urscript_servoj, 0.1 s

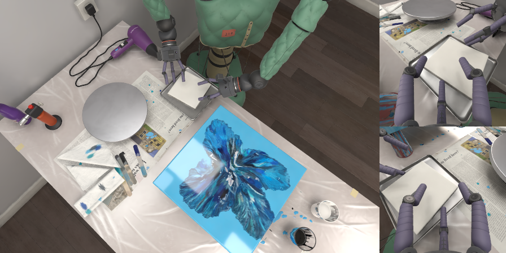R joints 51 11 55 113 136 56 -54, 402 -321 58, 83 7 -56, 37 -83 43, 72. L joints -11 50 45 68 79 45 55, 478 -206 63, -5 -90 -44, -88 -16 44, 72. Torso joints 221. Camera 926 -312 926, -33 4 -94, 9 100 1
servoj([0.8957, 0.1970, 0.9570, 1.9638, 2.3809, 0.9735, -0.9482]) # right
rq_move(74) # right
servoj([-0.1854, 0.8726, 0.7886, 1.1789, 1.3736, 0.7810, 0.9638]) # left
rq_move(74) # left
set_torso([0.221])

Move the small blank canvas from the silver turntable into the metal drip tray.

servoj([0.8968, 0.2254, 0.9652, 1.9421, 2.3658, 0.9929, -0.9329]) # right
rq_move(80) # right
servoj([-0.1838, 0.9040, 0.7914, 1.1597, 1.3834, 0.8030, 0.9570]) # left
rq_move(80) # left
